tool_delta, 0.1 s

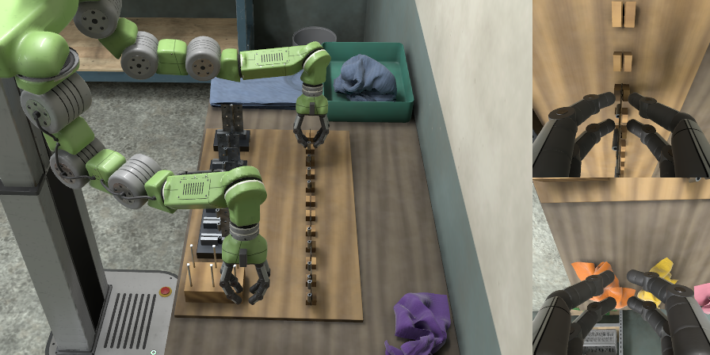R -62 1151 890, -1 97 -26, 100 0 -4, 13, tips 18 -15 146, 18 14 147, -18 15 147, -18 -14 147. L 112 1279 1549, -2 97 -26, 100 0 -5, 14, tips 19 15 147, 18 -15 147, -18 -15 146, -18 15 147. Base. Camera 1369, -1 68 74, 100 2 0

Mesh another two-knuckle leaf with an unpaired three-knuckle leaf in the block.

R500500500500500500499t500501500i500500500m500499500r500500500 L503500510499500500499t500499501i500500500m500500500r500500500 B500500500
